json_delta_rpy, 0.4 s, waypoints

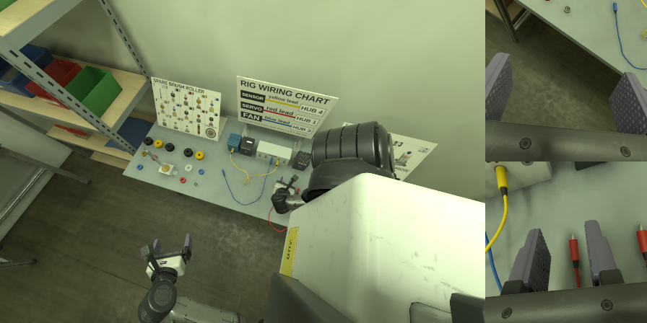R 43 -384 81, -9 -79 -60, -99 11 0, 36. L 398 23 314, 35 -71 -62, -89 -45 1, 94. Base. Camera 177 -57 962, 12 -39 -91, -96 -29 0

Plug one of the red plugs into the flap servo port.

{"right": {"position": {"x": 0.7, "y": 0.9, "z": -57.5}, "rotation": {"roll": 0.0, "pitch": 0.0, "yaw": -0.5}, "grip": 0.25}, "left": {"position": {"x": -0.1, "y": 0.0, "z": 0.0}}, "base": {"forward": -0.1, "left": 0.0, "turn_left": 0.0}}
